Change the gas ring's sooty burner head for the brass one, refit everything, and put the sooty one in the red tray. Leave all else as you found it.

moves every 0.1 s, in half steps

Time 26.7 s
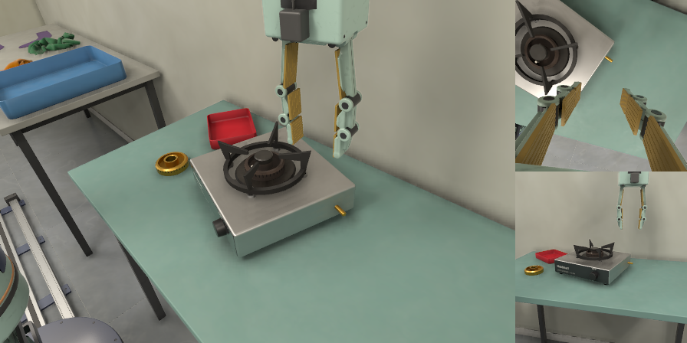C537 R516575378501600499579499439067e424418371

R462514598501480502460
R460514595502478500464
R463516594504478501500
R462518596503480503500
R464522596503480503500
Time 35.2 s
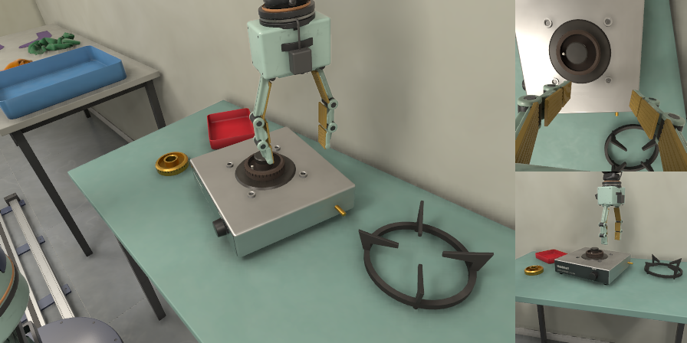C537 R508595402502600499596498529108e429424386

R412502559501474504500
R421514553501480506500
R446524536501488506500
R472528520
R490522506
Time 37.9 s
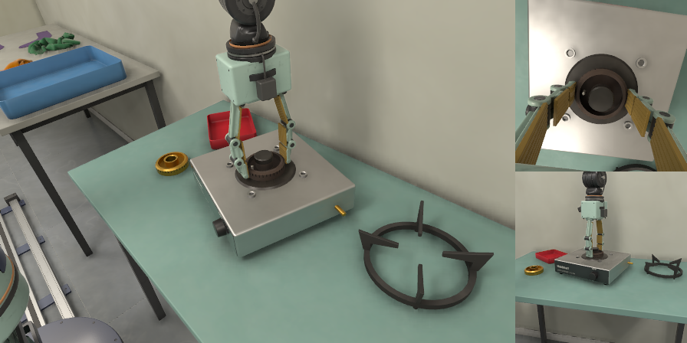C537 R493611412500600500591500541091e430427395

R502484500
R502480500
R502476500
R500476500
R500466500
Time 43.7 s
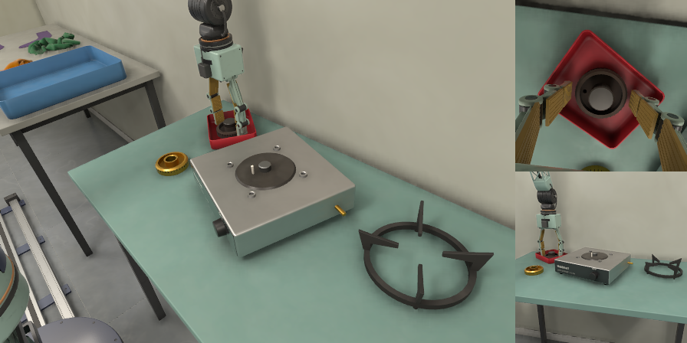C537 R466628490500600500564500423106e418444450

R500470500
R500478500
hold
hold
hold
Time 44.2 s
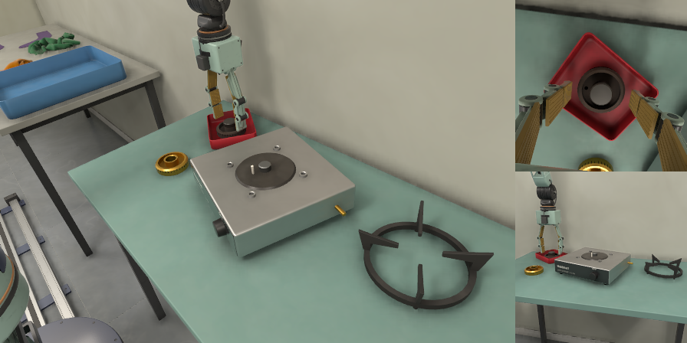C537 R466624490500600500564500423106e416441448

hold
R500500500500502500460
R500500500500502500460
R500500500500500500460
R500500500500498500460
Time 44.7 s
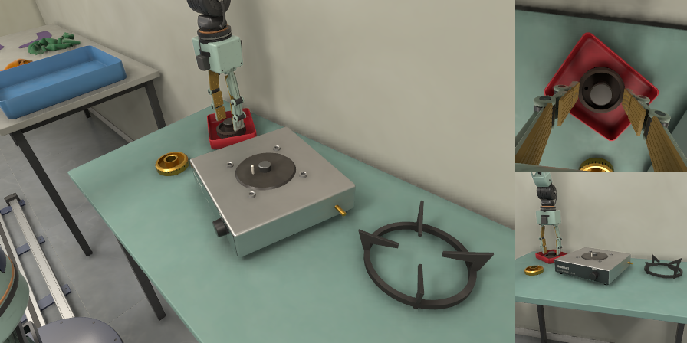C537 R466624490500600500564500423074e416441448

R500500500500500500460
R500500500500500500466
hold
hold
hold
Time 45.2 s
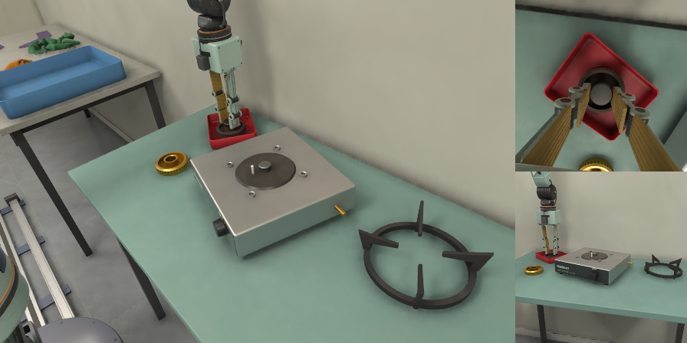C537 R466624490500600500564500423040e416441448

hold
R500500500500500500490
hold
hold
R500486500
R499472498
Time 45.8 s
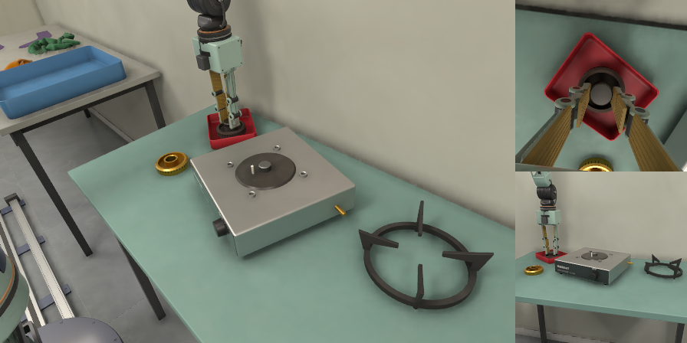C537 R466624490499600500564500423040e416440448

R487460487500498500500
R473458475500492500500
R453466456500482500500
R440478442498472500500
R433490436498466501500
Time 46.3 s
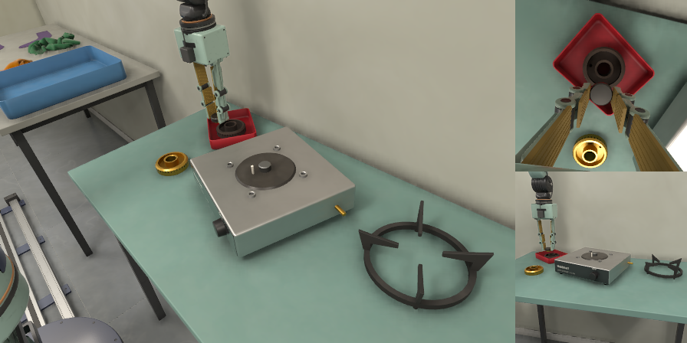C537 R457614482501600501573500432040e409429441

R431494436497466503500
R431500436497468503500
R431504436497468503500
R432508434497466503500
R433510436497466503500
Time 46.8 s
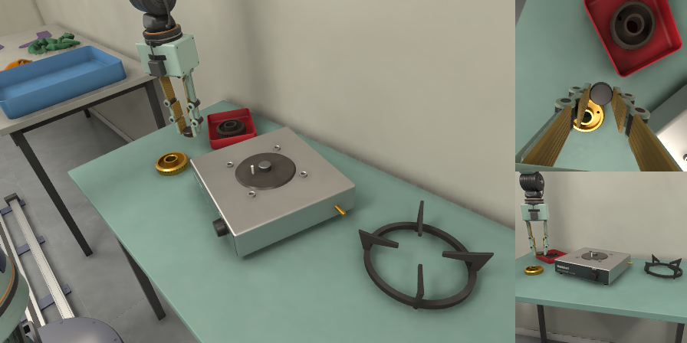C537 R439615464501600501591499458040e403421435

R436516441497470503500
R443522447497476503500
R461526464497486503500
R480524481
R493516494498500501500
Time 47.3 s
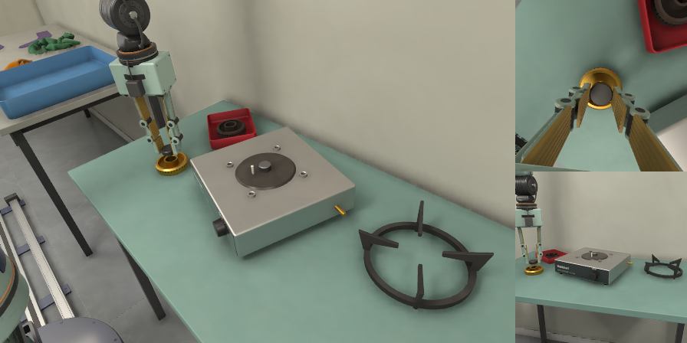C537 R426620452500600501597500475040e404421434

hold
hold
hold
R500500500
R500504498
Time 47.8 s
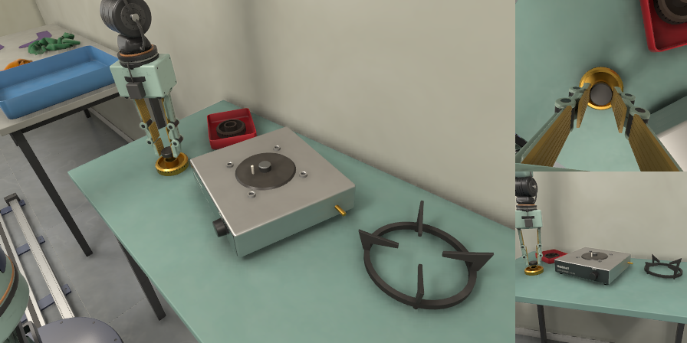C537 R426621452500600500597500475040e405422435

R500508498
R500510500
R500508500
R500508500
R500510500
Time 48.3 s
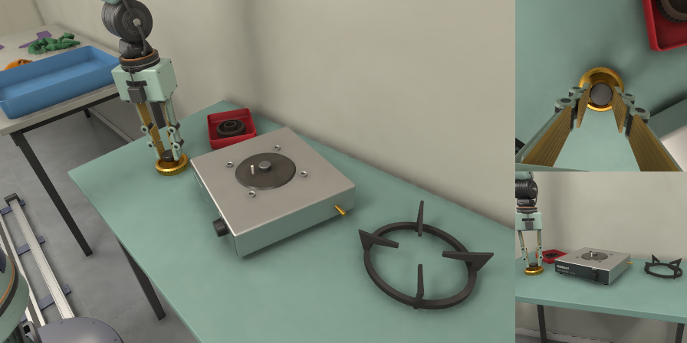C537 R426624452500600500597500475040e406424436

R500510500
R500508500
R500504500
hold
hold
R500500500
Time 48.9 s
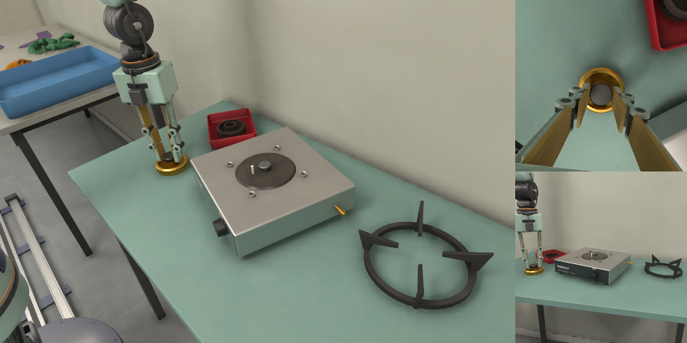C537 R426625452500600500597500475040e407425437

hold
hold
hold
R500500500500500500540
R500500500500500500540
R500500500500500500540
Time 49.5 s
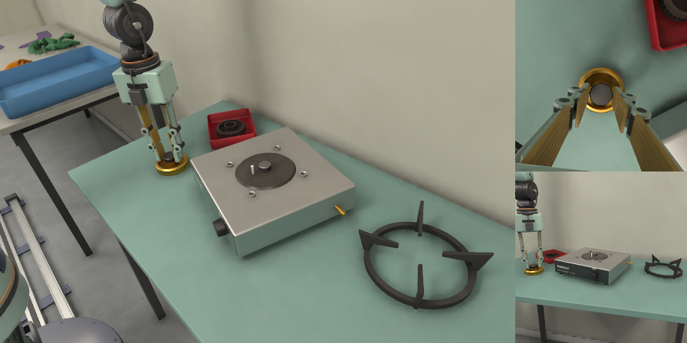C537 R426625452500600500597500475049e407425437

R500500500500500500540
R500500500500500500540
R500500500500500500529
hold
hold
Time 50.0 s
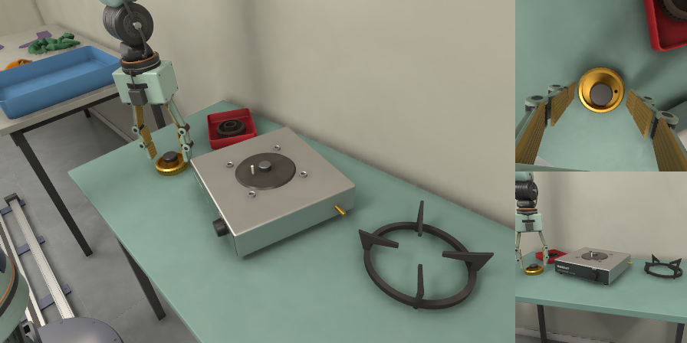C537 R426625452500600500597500475103e407425437

hold
hold
hold
hold
R500514500
R502528500
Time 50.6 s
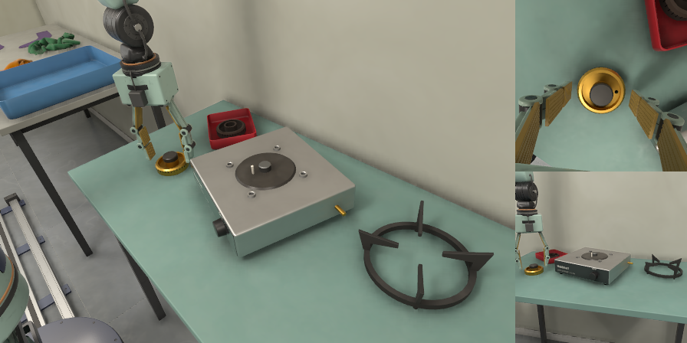C537 R426627452500600500597500475106e408426437

R502532500
R500524500
R500512500
R500504500
hold
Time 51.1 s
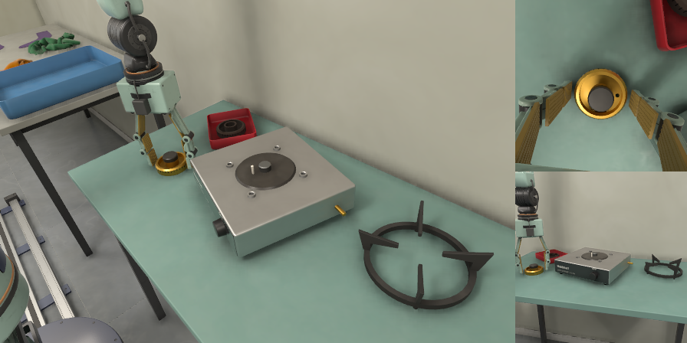C537 R426631452500600500597500475106e411430440

R500500500500500500476
hold
hold
hold
hold
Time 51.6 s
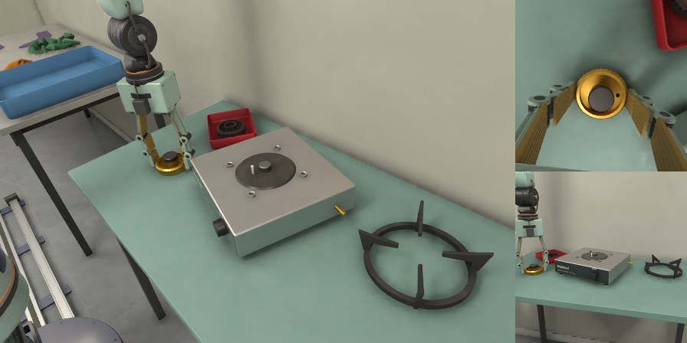C537 R426631452500600500597500475091e411430440

hold
hold
hold
R500484500
R502464499500504500500
R507438496500518500500
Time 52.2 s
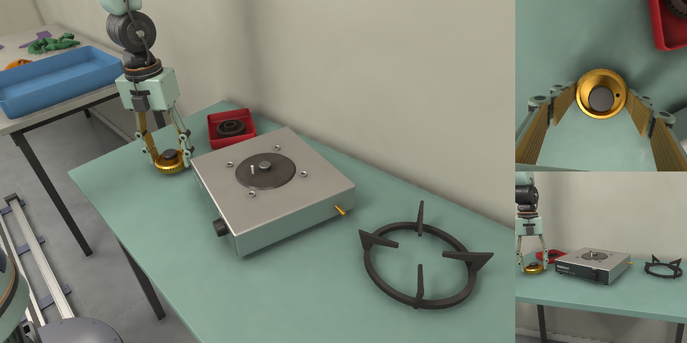C537 R427628452500600500597500474091e409427438

R512424493500536500500
R517424488500548500500
R525434483500554500500
R533446481500556500500
R539452476500556500500
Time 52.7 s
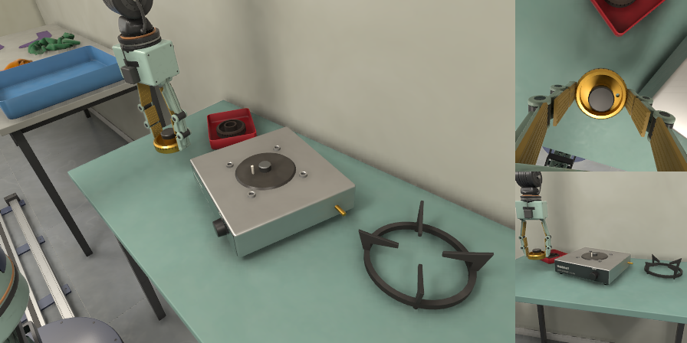C537 R432610448500600500576500435091e400414425

R546462472500556500500
R551468469498556500500
R553476468498556500500
R556482466499556498500
R556486466499556498500
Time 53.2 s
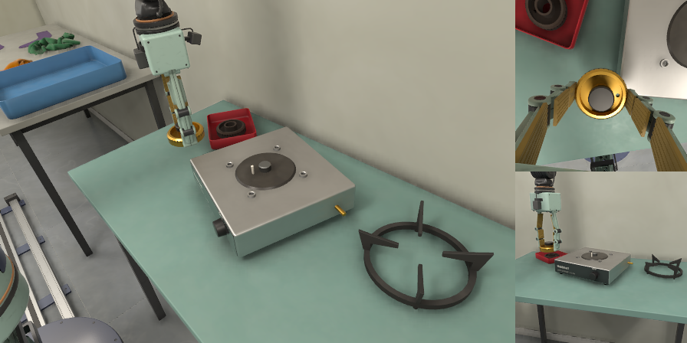C537 R446602440499600500532501405091e403411415

R556488466499556498500
R556490464498556500500
R556490464499556498500
R556488464499556498500
R556488466499556498500
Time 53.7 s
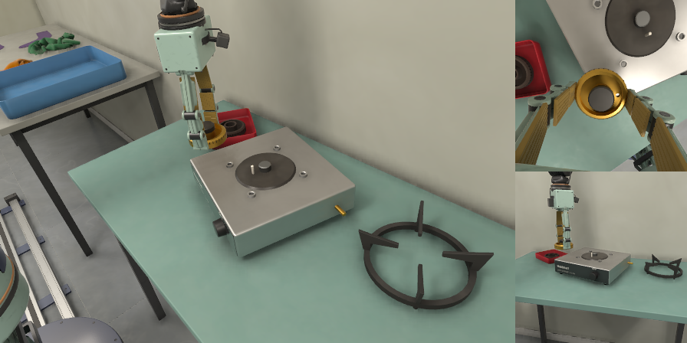C537 R461599431499600500479500402091e409412407

R556490466499556498500
R556490464499556498500
R558492465499556498500
R556494464500556498500
R556498466499556498500
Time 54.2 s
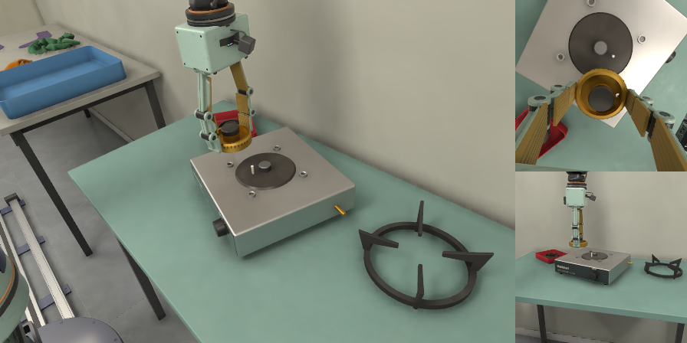C537 R476597421499600501432500427091e415415399

R556500464499556498500
R562508464499552498500
R563516462499544498500
R546526472499526498500
R524528485499510496500
